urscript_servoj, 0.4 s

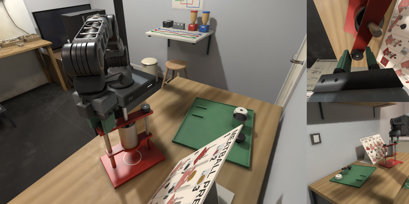R joints 46 44 50 0 86 33, 466 -418 217, 1 -1 -100, 98 19 1, 39. Torso joints 476. Base. Camera 810 -605 545, -52 62 -58, 78 62 -4
servoj([0.8001, 0.7622, 0.8760, 0.0008, 1.4928, 0.5775])
rq_move(148)
set_torso([0.476])
set_base([0.000, 0.000, 0.0000])

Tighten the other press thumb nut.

servoj([0.8008, 0.7642, 0.8717, 0.0020, 1.4963, -0.3046])
set_base([0.000, 0.000, -0.0001])
